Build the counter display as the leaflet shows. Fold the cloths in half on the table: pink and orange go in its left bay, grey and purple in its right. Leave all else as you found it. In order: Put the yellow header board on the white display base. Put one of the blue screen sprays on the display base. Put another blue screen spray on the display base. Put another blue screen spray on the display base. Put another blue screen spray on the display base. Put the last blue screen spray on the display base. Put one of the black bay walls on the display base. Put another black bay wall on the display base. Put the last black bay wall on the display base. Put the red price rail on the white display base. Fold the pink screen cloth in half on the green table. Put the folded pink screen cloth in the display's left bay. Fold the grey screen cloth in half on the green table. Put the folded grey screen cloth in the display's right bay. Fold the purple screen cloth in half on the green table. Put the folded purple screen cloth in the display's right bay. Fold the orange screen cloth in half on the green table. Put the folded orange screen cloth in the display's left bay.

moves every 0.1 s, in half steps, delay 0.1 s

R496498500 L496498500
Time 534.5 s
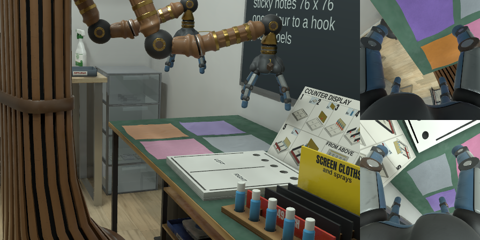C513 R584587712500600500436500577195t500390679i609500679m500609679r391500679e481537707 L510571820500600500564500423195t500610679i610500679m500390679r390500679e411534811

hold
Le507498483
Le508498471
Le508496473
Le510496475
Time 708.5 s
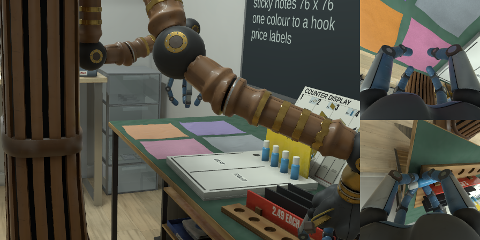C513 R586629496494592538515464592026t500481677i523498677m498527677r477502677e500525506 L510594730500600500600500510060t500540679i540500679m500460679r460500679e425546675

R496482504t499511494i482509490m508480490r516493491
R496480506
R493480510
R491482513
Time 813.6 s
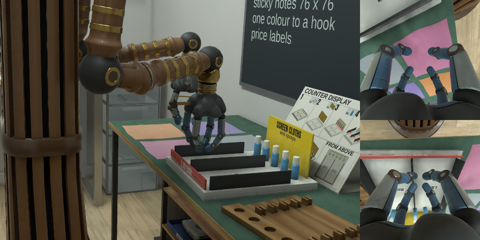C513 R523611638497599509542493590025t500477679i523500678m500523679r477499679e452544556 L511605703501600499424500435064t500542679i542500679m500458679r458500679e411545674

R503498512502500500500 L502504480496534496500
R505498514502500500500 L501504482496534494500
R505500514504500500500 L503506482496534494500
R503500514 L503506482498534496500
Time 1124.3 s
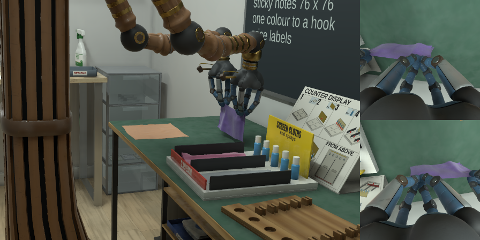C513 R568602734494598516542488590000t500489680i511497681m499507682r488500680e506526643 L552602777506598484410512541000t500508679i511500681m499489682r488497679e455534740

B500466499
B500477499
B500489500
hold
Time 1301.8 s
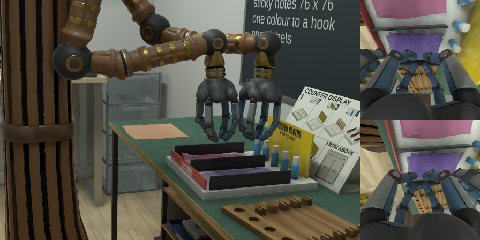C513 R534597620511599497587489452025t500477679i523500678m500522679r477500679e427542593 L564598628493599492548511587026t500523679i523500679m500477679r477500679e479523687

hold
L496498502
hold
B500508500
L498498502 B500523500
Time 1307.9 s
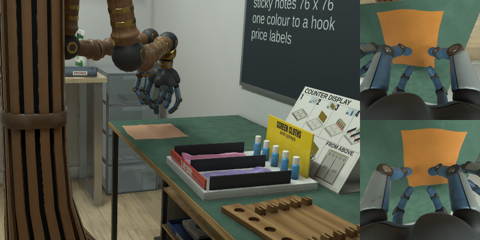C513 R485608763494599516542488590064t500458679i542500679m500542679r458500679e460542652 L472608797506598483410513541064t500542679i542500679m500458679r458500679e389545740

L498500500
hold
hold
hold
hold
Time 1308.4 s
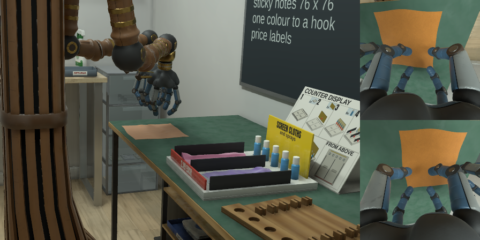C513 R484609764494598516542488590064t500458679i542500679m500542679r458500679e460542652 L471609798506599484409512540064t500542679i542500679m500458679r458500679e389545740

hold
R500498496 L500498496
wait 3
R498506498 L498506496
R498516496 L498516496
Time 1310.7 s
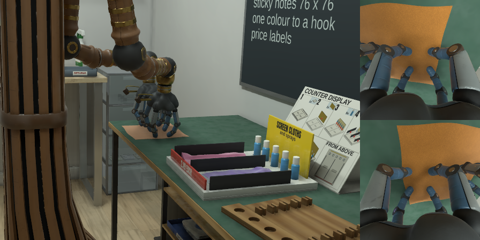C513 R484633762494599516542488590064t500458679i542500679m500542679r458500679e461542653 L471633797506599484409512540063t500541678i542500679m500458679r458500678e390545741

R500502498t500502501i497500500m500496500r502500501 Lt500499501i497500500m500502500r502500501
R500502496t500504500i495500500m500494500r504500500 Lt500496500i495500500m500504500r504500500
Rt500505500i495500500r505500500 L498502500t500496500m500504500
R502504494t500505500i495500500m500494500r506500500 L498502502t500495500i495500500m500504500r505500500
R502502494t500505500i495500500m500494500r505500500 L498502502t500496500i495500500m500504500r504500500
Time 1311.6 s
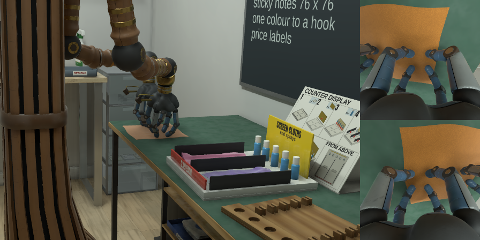C513 R485633761494599516542488590043t500468678i533500679m500531679r467500679e460542652 L471633798506599484409512540047t500532678i533500679m500466679r466499678e390545741

R503502492t500504501i495500500m500495500r505500500 Lt500497501i495500500m500505500r504501501
R502502494t500504501i495500500m500494500r505500500 L496502502t500497501i495500500m500505500r504501500
R500502494t500504501i495500500m500494500r505499500 L496502502t500496500i495500500m500505500r505501500
R500502494t500505500i495500500m500494500r505499500 L496502502t500496500i494500500m500505500r505501500
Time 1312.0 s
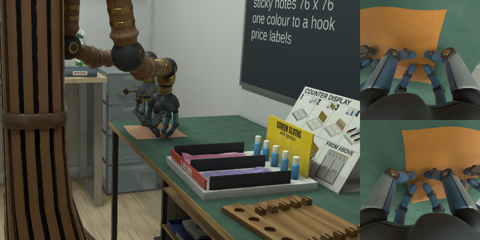C513 R485633760494598516542488590029t500474679i526500679m500524679r474501679e459543651 L471633799506599484409512540035t500527679i526500679m500472679r472499679e390545741

R502502494t500505500i495500500m500494500r505499500 L498502502t500496500i494500500m500505500r505500500
R502502494t500505500i494500500m500494500r505500500 L498502502t500496501i494500500m500505500r505500500
R501502492t500504500i494500499m500494499r505500500 L496502502t500496501i494500500m500505500r505500500
R501502492t500504500i494500499m500493499r505500500 L496502502t500496500i494500499m500505500r505501500
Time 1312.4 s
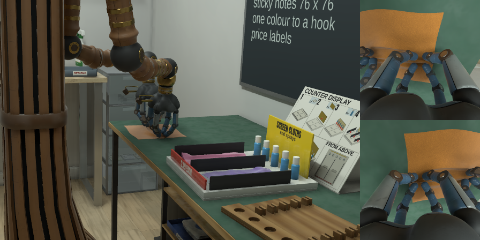C513 R486633759494598516542488590017t500480679i521500679m500518680r479500679e459543651 L471633800506599484409512540025t500522678i520500679m500477679r477499679e391545741

R500502494t500504501i494500500m500494500r505499500 L496502502t500496500i494500499m500505500r505501500
R500502494t500504501m500495500r505499500 L496502502t500496500i494500500m500506500r505501500
R500502494t500504500i495500500m500494499r505499500 L496502502t500496501i495500500m500506500r505501500
Rt500505500i494500499m500493501r505499500 L498502502t500496501i495500500m500506500r505501500
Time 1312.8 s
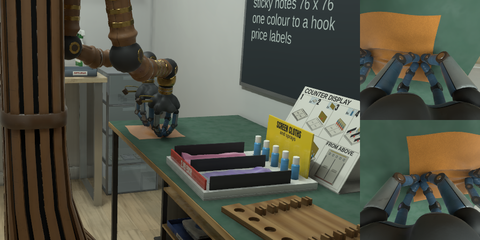C513 R486633758494598516542488590005t500487679i515500679m500511680r485501679e458543650 L470633801506599484409512540014t500516678i514500679m500483679r483499679e391545742

R500502496t500505500i493500499m500492501r506499500 Lt500496500i494500499m500506499r505501500
Rt500506500i493500499m500491499r506499499 Lt500495500i492500501m500507499r505501500
Rt500508499i491500500r509499500 Lt500494499i491500500m500508498r506501499
Rt500503498i489501499r510499499 Lt500493499i490500498m501510499r501501499
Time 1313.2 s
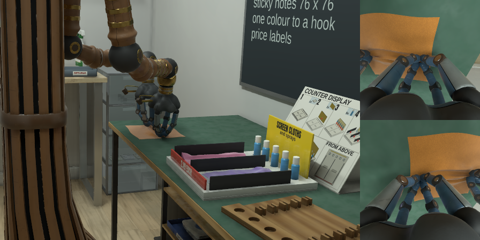C513 R486633758494598517542487590001t500488681i513499681m500509683r487501681e458543650 L470633801506599484409512540007t500512680i511500682m499486681r487499680e391545742

Rt500506497i489501497m500493497r510499498 Lt500492498m501511499
Rt500515492i478501489m499480490r517499489 Lt500492496i486500494m501512493r511502495
Rt500522488i467501480m498468482r527500480 Lt500484491i473500486m501523485r523502488
Rt500527484i459501473m498460474r534500473 Lt500477485i462500476m501532475r533501479
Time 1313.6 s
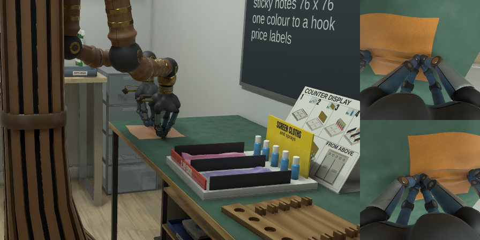C513 R486632758494598517542487590000t500490681i512499684m502509683r490500683e458543650 L470633801506599484409512540002t500511681i510500684m499490683r486499680e391545742

Rt500525484 Lt500475484i461500475m503535474r535502477
hold
Lr534501477
Rt500523485i461501474m499462475r534499475 Lt500476484i463500476m502533476r533501477
Rt500511490i479501487m499476485r519499485 Lt500488489i477500486m502519485r520501485
Rt500489497i503501493m499505495r492499497 Lt500510498i507500496m502493495r495501495
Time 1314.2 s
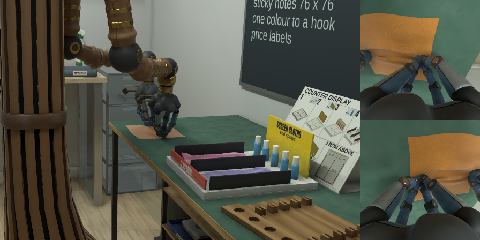C513 R486633758494598517542487590000t500493680i511499684m501508683r489501681e458543650 L470633801506599484409512540001t500511681i507500682m498490681r488499680e391545742

Rt500472499i523501496m499525498r477499500 Lt500523499i527500498m502475499r477501501
Rt500474501i528501496m499531497r474499501 Lt500522500i531499497m502473501r475500500
Rt500481501i523501500r471499500 Lt500519500i530500500m501476502r478500502
Rt500483501i511500500m500513499r476499499 Lt500519501i514500499m501489500r485500501
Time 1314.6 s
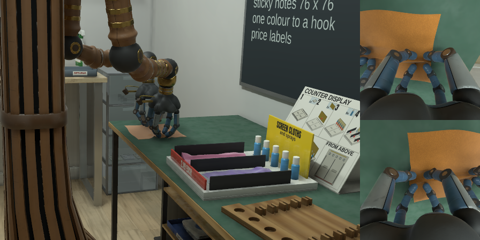C513 R486633758494598517542487590039t500471677i532500679m500530679r473501678e458543650 L470633801506599484409512540040t500528677i530500679m500469679r471500677e391545742

Rt500485502r481499500 Lt500517502i504500499m500496500r488500502
Rt500487502m500501500r487499501 Lt500514502r490501502
R498502498t500499501i493500497m500494498r501500500 L496502498t500501501i494500498m500505498r501501500
R496504500t500511498i482500493m500483493r517500496 L498502494t500490499i484500494m500515494r513501496
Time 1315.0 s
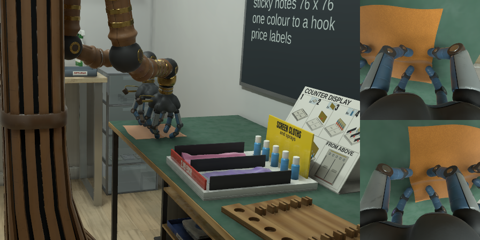C513 R486633758494598516542487590057t500460677i538500679m500538679r454500677e458543650 L470633801506599484409512540059t500541676i538500679m500462678r462499677e391545742

R496504502t500519494i474500488m500474488r529500491 Lt500482495i475500489m500524489r524501490
Rt500517494i478500489m500477489r526500491 L501502492t500482493i477500488m500523488r525500488
R498496502t500491505i516500507m500515507r493500506 Lt500507504i514500506m500487506r488500506
R498496502t500485507 L500496494r479500510
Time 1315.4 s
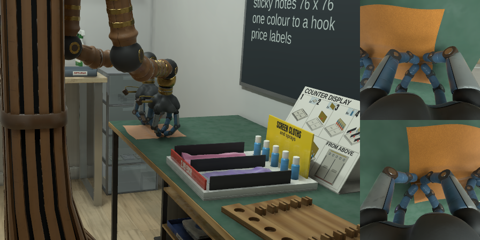C513 R486634759494599516542488590015t500478671i513500668m500513668r481500669e459543650 L470634800506599484409512540017t500523671i513500668m500485668r485500668e391545741

R496498502i522500509m500522509 L499496492
R496500502t500493502 L499498492t500507503
R496500502t500494502r495500501 Lt500506502
R496502502t500494502 L500502494r496500501
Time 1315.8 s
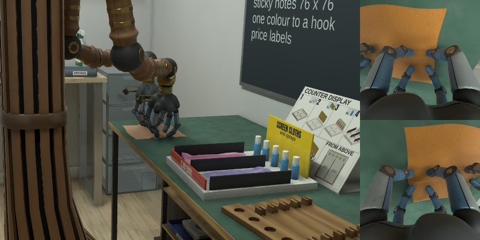C513 R485633760494598516542488590052t500465678i537500679m500537679r465500678e459543651 L471633799506599484409512540052t500535678i537500679m500463679r464500678e390545741

R496502502t500495502r496501501 Lt500505502i501500500
R496502502 L499502492t500505502r497499501
R496502502t500496502 L499502492r497499501
L499502492
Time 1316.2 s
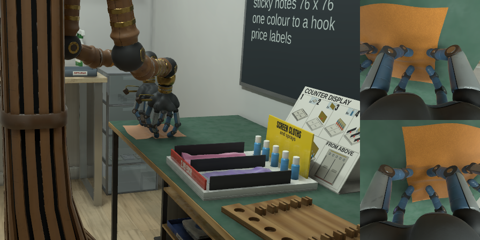C513 R485633761494599516541488590056t500462679i538500679m500538679r461500679e460542652 L471633799506599485409512540055t500537679i538500679m500463679r462501679e390545741

R496504502 L499502492
R496504502t500498501r501500500 L499502490
R496504500 Lt500503501
hold
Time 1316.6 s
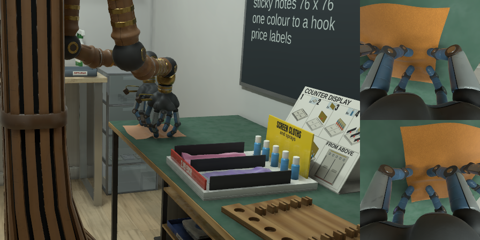C513 R485632762494599516541488590057t500461679i538500679m500538679r461500679e460542653 L471632798506599485409511540056t500539679i538500679m500463679r461500679e390545741

Rt500499501 Lr500499500
Lt500502501r501499500
hold
Rt500499501 Lr501500500
Lt500501501r501501500
Rt500503500i497500500m500497500r503500500 Lt500498501i497500500m500503500r503501500
R498504496t500509500i491500500m500491500r509500500 L498504498t500492500i491500500m500508500r509501500
Rt500513500i488500500m500488500r513500500 L498504500t500487500i488500500m500512500r513500500
R500504494t500504499i497500499m500497499r503500499 L498504500t500495499i497500499m500502499r503500499
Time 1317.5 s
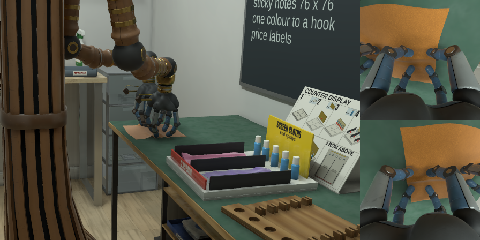C513 R485633761494599516541488590050t500465679i535500679m500535679r465500679e460542652 L471632798505599485409511540051t500536680i535500679m500466679r464500679e390545741

R503504492t500509496i487500494m500487494r514500494 L498502500t500491496i487500494m500513494r513500494
R503502492t500516492i477500488m500477488r523500488 L498502500t500484492i477500488m500523488r523500488
R500500494t500520490i471500485m500471485r529500485 L498500502t500480490i471500485m500529485r529500485
R500500494t500513493i481500489m500481489r519500489 L498498502t500487493i481500489m500519489r519500489
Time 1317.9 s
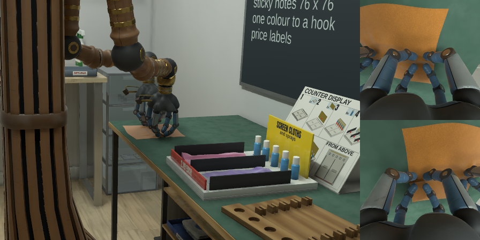C513 R485633761494598516542488590020t500479675i519500674m500519674r481500674e460543652 L471633798506599484409512540021t500521675i519500674m500481674r481500674e390545741

R501500492t500506497i490501495m500489494r510500494 L496498502t500511507i514499509m500486509r486499509
Rt500489506i513501508m500513508r487501508 L496500502t500509506i510499507m500490507r490499507
R500498494t500496503i503501503m500503503r497501503 L498500502t500500501i498499500m500502500r502499500
Rt500491506i513501508m500512508r487501508 Lt500502501i503500502m500498502r498500502
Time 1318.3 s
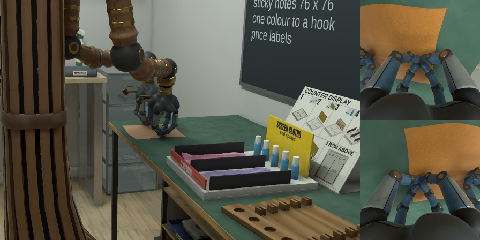C513 R485633760494598516542488590007t500485673i511499671m500512671r489499671e459543651 L470633799506599484409512540020t500521677i518500676m500482676r482500676e390545741

Rt500499501i501500501m500500501r499500501 Lt500496498i494500497m500506497r506500497
Rt500496503i507500504m500507504r492500504 L498498498t500505503i509500505m500491505r491500505
Rt500502500i497500499m500497499r503500499
Rt500504499i495500498m500495498r505500498 Lt500507503i511500504m500489504r489500504
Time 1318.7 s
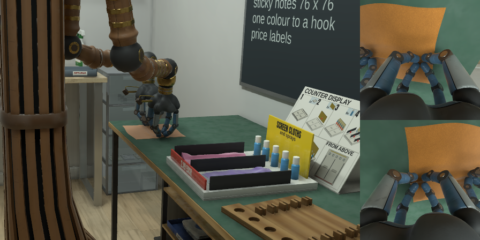C513 R486633759494598516542488590020t500479677i519500677m500519677r481500677e459543650 L470633800506599484409512540016t500519676i516500675m500484675r484500675e391545741

R498498498t500499499i499500498m500499498r501500498 L498498500t500512501i512500501m500488501r488500501
R498496498t500488501i512500502m500512502r488500502 L496496502t500520501i515500500m500485500r482500500
R498494498t500481502i521500503m500521503r479500503 L496494500t500520501r482500500
R498492500i518500503m500519503r482500503 L498494496t500515500r491500500
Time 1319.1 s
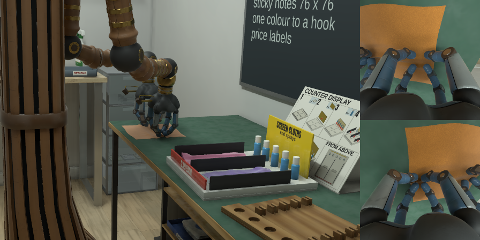C513 R485633759494598516542488590023t500477677i520500676m500520676r480500676e459543650 L470633800506599484409512540043t500532678i531500678m500469679r469500678e391545741

R498494502m500511501 L500494494t500508500r498500500
R496496502 L502494494t500499500
R496496502 L502496494t500493500
R498496502 L500498494r501500500
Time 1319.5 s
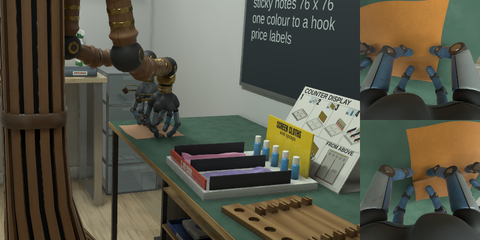C513 R485632760494598516542488590055t500462679i537500679m500538679r463500679e459543651 L470632799506599484409512540064t500546678i538500679m500462679r460500678e390545741

R498498502 L500498494t500495500
R498498502 L500498494
R498498502 L501498492
R498498502 L501498492
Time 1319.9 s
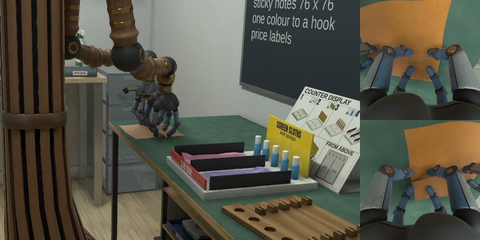C513 R485632761494598516542488590056t500462679i538500679m500538679r462500679e459543651 L471632799506599484409512540057t500538678i538500679m500462679r461500678e390545741

L500498494
R498500500 L500498496
R498502500 L500500496
R498502500 L500502496
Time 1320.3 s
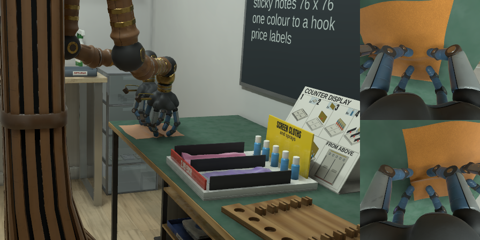C513 R485632762494598516542488590056t500462679i538500679m500538679r462500679e460542652 L471632798506599484409512540056t500538678i538500679m500462679r461500678e390545741

R498502498 L500504498
R498504498 L500504498
R500504498 L498502498
R500502498 L498502498r500500501
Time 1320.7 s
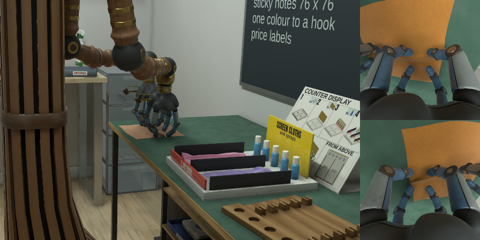C513 R484633762494598516542488590056t500462679i538500679m500538679r462500679e460542652 L471633798506599484409512540056t500538678i538500679m500462679r461500678e390545741

Lt500501501
Rr499500500
Rt500499501
hold
Lt500502501
R500498498t500498501 L498498496
R500494498 L498494496
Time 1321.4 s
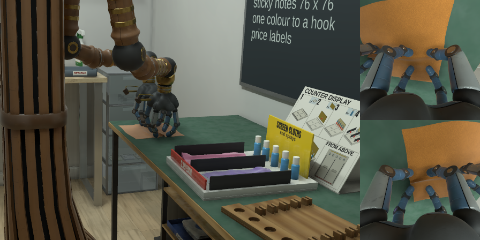C513 R484633762494599516542488590055t500463679i538500679m500538679r462500679e460542653 L471633798506599484409512540056t500537679i538500679m500462679r462500679e390545741

R498492500 L498490498
R496488502500498500500 L496488500
R494490506500496500500t500501499 L492490501500498500500t500500499
R491492511500496500500 L490492505500494500500t500499499
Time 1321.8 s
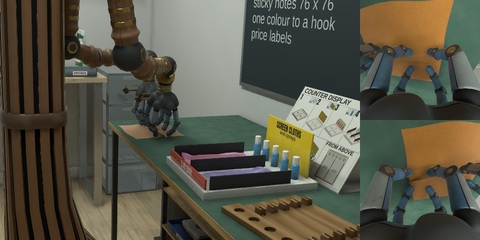C513 R484631762494598516541488590057t500461680i538500679m500538679r462500679e460542653 L471631798506599484409512540057t500539679i538500679m500462679r461500679e389545741

R489498513500496500500 L487498507
R489502513500496500500 L486502505500496500500
R491506507 L490506503500496500500
R496508502502498500500 L496508502
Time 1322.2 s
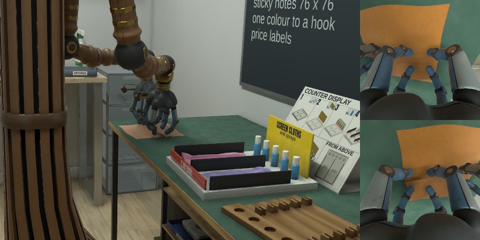C513 R482631766493599516538488592056t500462679i538500679m500538679r462500679e462541655 L468631799506599484408512537057t500538679i538500679m500462679r461500679e388545740

R498508498 L498508500
R500506498 L498506498
R500504498
hold
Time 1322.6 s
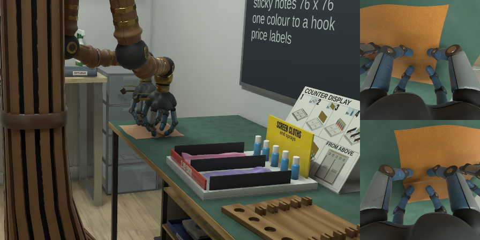C513 R482633766493598516537488592056t500462678i538500679m500538679r462500678e462541656 L468633800507599484408512536056t500538678i538500679m500462679r462500679e389545740

Rt500499501 Lt500500501
hold
Rt500501501i497500500m500497500r502500501 Lt500499500i498500500m500503500r503500500
R500502498t500504500i495500500m500495500r504500500 L498502498t500495500i495500500m500505500r505500500
R500502496i495500500 L498504500
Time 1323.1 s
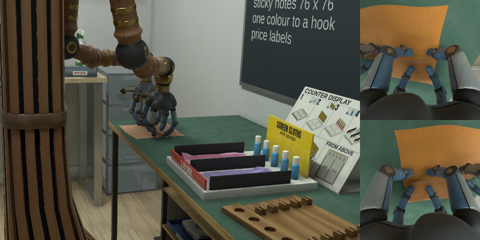C513 R482633766493599516538488592054t500463679i537500679m500537679r463500679e463541656 L468633800506599485408512536054t500537679i537500679m500463679r463500679e389545740

R500504494t500505500i495500500m500495500r505500500 L498502500t500496500i495500500m500505500r505501500
R500502494t500504500i495500500m500495500r504499500 L498502500t500496500i495500500m500505500r505501500
R502502494t500503501i495500500m500495500r504499501 L496502500t500496500i495500500m500505500r505501500
R502502494t500504500i495500500m500495500r504499500 L496502502t500496500i495500500m500505500r505501500
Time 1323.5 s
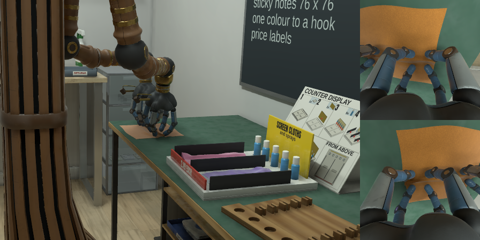C513 R482633765493598516537488592041t500469678i530500679m500531679r468501679e462541655 L467633801506599484408512536042t500530678i531500679m500469679r469499679e389545740

R501502492t500504501i495500500m500495500r504499501 L498502502t500496500i495500500m500505500r504501500
R501502492t500504500i495500500m500495500r505499500 L498502502t500497501i495500500m500505500r504501500
R500502494t500504500i494500500m500495500r505499500 Lt500497501i495500500m500505500r504500501
R500504494t500505500i494500500m500495500r505499500 L498502502t500497501i495500500m500505500r504500501
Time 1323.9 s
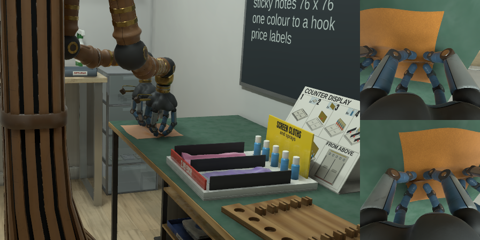C513 R483633764493598516537488592030t500475679i525500679m500525679r473500679e462542655 L467633802506599484408512536030t500525678i525500679m500475679r475500678e389545741

R501502492i494500500m500494500r505500500 L498502502t500496500i495500500m500506500r505500500
R501502492t500504500i494500499m500494499r505500500 L496502502t500496500i495500500m500506500r505501500
R501502492t500504500i494500499m500494499r505500500 Lt500496500i494500500m500506500r505501500
R501502492t500504501i494500500m500495500r505499500 L496502500t500496501i494500500m500506500r505501500
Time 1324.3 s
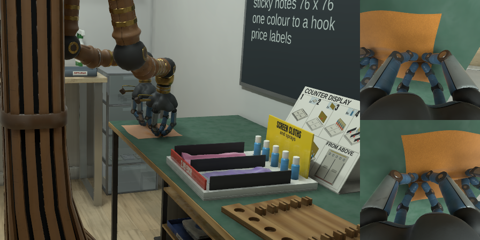C513 R483633764493598516537488592018t500481678i518500679m500518679r480501679e461542654 L467633803506599484408512536019t500520678i520500679m500481679r481499679e390545741

R500502494t500504501i495500500m500496500r505499500 L496502502t500496500i494500499m500506499r505501500
R500502494t500504500i495500500m500495500r505499500 Lt500496500i494500499m500506499r505501500
Rt500505500i494500500m500495500r505499500 L498502500t500496500i494500499m500506499r505501500
Rt500504500i494500499m500494499r505500500 L498502500t500496501m500506500r505500500
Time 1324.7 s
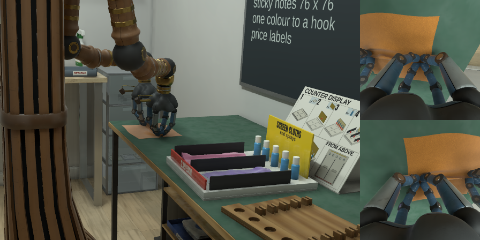C513 R483633763493598516538488592008t500486678i513500680m500515680r486500679e461542653 L466633803507599484408512536008t500514678i514500679m500487679r486500679e390545741

R500502496t500505500i491500500m500492499r505500500 Lt500495500i493500499m500507499r506501500
Rt500506499i490500499m501491498r502499499 Lt500494499m501509500r501501499
Rt500507499i489500498m501496498 Lt500499499i490499500m501510499
Rt500507496i485500494m501488493r511498495 Lt500493496i489499494m501512493r511501495
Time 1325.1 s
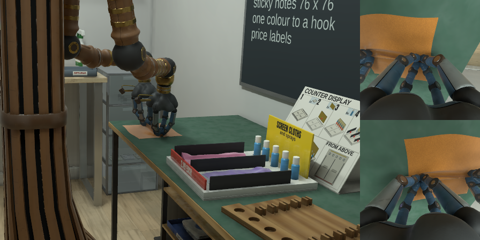C513 R483633762493598516537488592004t500489680i511499683m499513682r486502680e461542653 L466633803506599484408512536004t500512680i513501682m499488683r487498680e390545741

Rt500514491i474501486m501476485r523498488 Lt500486492i477498485m501523484r523502488
Rt500521486i462500477m501466478r533498480 Lt500478486i468498475m501533474r533501479
Rt500523485i460500474m502467477r534498477 Lt500477486i466498475m501535474r534501477
Li467498476m501534475
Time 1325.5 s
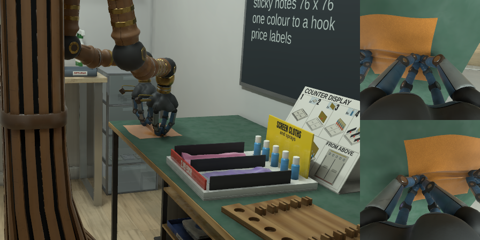C513 R484633762493598516537488592000t500490680i508500683m499508679r488502680e461542653 L466633804507599484408512536001t500511679i511502681m499490681r488498680e390545741

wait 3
R500502498 L498500496
R500498498 L498496496
R498492498 L498490498
R498488498 L498486498
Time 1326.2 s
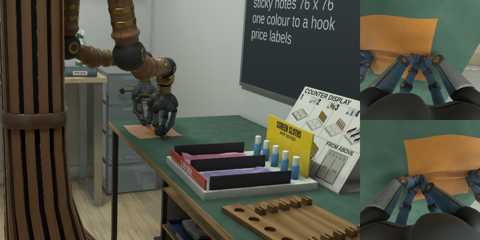C513 R484633763493598516537488592000t500489680i508500682m498509679r487502681e461542653 L466633803506599484408512536000t500510679i511501681m499490681r488498680e390545741

R498484496t500520487i466500479m502472481r530498480 L498484498t500481488i470499479m501531478r530502481
R498482496t500515492i475500487m502480488r522498487 L498482496t500487492i479499486m501522485r522502487
R500482498t500512494i479500490m502484491r518498490 L500480498t500490494i482499489m501519488r518502490
R500482498t500512493 L500480498
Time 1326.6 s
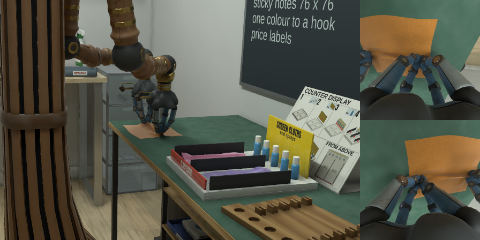C513 R483630762493598516537487592000t500489680i508500683m498509680r487502681e460542652 L466630803506599484408512536001t500510679i512501681m499490681r488498680e389545741

R500484498 L500484498t500489494
R500488498 L500488498
R498494498
L498496498
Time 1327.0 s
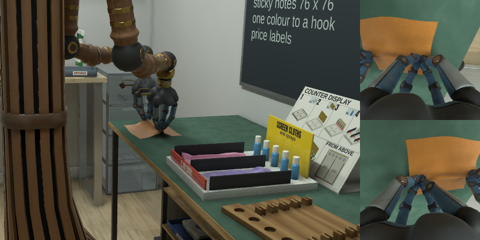C513 R484626763493598516537487592000t500489680i509500683m499509680r487501681e460542652 L466626803506599484408512536002t500511680i512501681m499489681r488498680e389545740

hold
hold
R500498498
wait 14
Rt500511494i479500489m501485491r518499490
Rt500504496i489500494m501494494r509499493
Rt500489501i507500498m501509499r495499497
